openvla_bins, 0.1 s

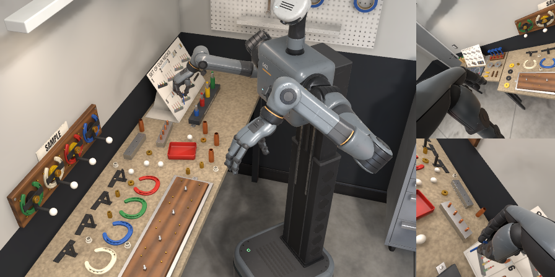R -123 -217 2304, 5 76 65, -99 14 -8, 2, tips 17 36 124, 24 54 125, 6 55 124, -14 43 56. L 113 54 1345, 3 78 63, 89 -30 33, 96, tips 17 13 122, 29 -106 123, 6 -107 125, -18 -107 121. Base. Camera 2318, -3 -78 -63

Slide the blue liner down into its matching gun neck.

140 121 133 128 128 128 0 128 128 128 128 128 128 128 128 128 128 128 128 128 128 128 128 128 128 255 128 128 128 128 128 128 128 128 128 128 128 128 128 128 128
